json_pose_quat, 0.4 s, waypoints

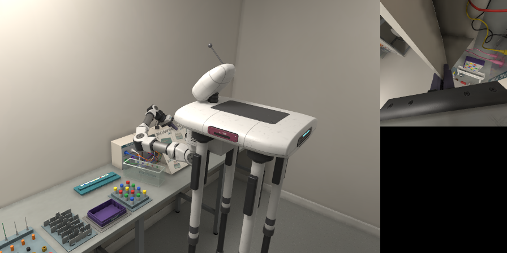R 700 -377 245, -43 -61 -66, 84 0 -55, 3. Base. Camera -481 1054 966, 55 -75 -35, -79 -61 6
{"arm": {"position": [0.700, -0.377, 0.245], "rotation": [0.029, 0.574, 0.708, -0.410], "gripper": 0.003}, "base": [0.000, 0.000, 0.000]}

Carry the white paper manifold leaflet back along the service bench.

{"arm": {"position": [0.717, -0.377, 0.240], "rotation": [0.041, 0.585, 0.708, -0.395], "gripper": 0.000}}
